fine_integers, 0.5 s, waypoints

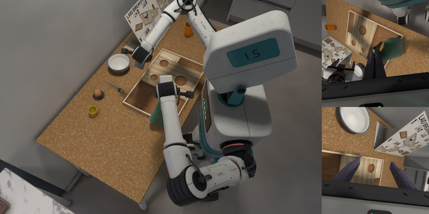R 420 -393 199, -1 -68 -73, -35 -68 65, 95. L 307 -80 291, -3 -52 -85, -7 85 -52, 2. Base. Camera 340 458 1116, -1 -50 -87, -100 -1 2
41967,-39302,19851,23551,-4266,1500,9469,30707,-8031,29126,879,-29762,8311,197,0,0,0

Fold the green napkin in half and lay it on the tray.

43451,-37849,21079,22838,-3176,3817,9518,37428,-320,33249,7735,-29193,9239,0,-20,1,-1
